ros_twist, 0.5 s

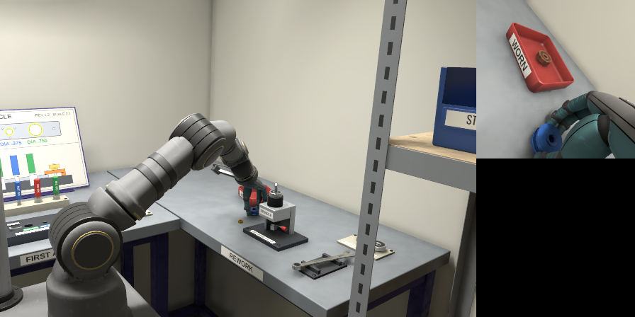R 615 221 20, 0 0 -100, 99 13 0, 28, tips 12 18 104, 20 59 105, 5 59 105. Base. Camera -156 -685 466, 60 77 -24, 80 -60 4

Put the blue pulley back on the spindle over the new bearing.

twist: {linear: {x: 0.000, y: -0.001, z: 0.035}, angular: {x: 0.00, y: 0.00, z: 0.00}}
gripper: {position: 0.013}
thumb: {thumb_x: 0.001, thumb_y: 0.002, thumb_z: 0.000}
index: {index_x: 0.000, index_y: 0.000, index_z: 0.000}
middle: {middle_x: 0.000, middle_y: 0.000, middle_z: 0.000}
cmd_vel: {linear: {x: 0.000, y: 0.000}, angular: {z: 0.000}}
